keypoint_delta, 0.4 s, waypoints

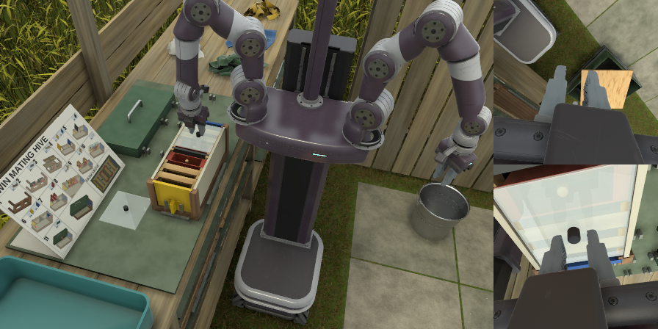R -147 964 1067, 7 97 24, -96 0 27, 28. L 610 881 790, 1 100 0, 40 0 -92, 24. Base. Camera 1151, 2 73 68, 100 -3 0

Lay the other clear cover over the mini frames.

R441476462504502488492502491 L501500500 B500500500
